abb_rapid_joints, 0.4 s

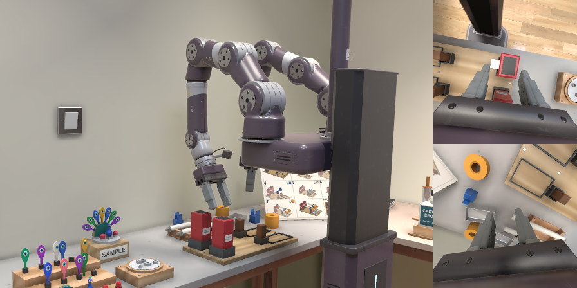R joints -8 51 3 124 -20 -1 -9, 387 -141 164, 4 1 -100, -61 79 -2, 38. L joints -5 42 27 114 6 26 -1, 241 164 169, -49 0 -87, 0 100 0, 53. Torso joints 851. Base. Camera -815 1225 509, 71 -70 -10, -70 -71 2
T_ROB_R: MoveAbsJ [-8.2,51.3,3.0,123.6,-20.4,-0.7,-9.2], vmax, fine, tool0;
T_ROB_R: g_MoveTo 37.7;
T_ROB_L: MoveAbsJ [-5.0,41.9,27.0,113.8,5.6,26.4,-0.6], vmax, fine, tool0;
T_ROB_L: g_MoveTo 52.6;
Set_torso [850.8];
Set_base [0.0,0.0,0.0];

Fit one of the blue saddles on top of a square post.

T_ROB_R: MoveAbsJ [4.9,59.9,-2.1,112.2,-0.7,9.0,-9.4], vmax, fine, tool0;
T_ROB_L: MoveAbsJ [-5.0,41.9,27.0,113.8,5.6,26.4,-0.5], vmax, fine, tool0;
Set_base [0.1,0.1,0.0];
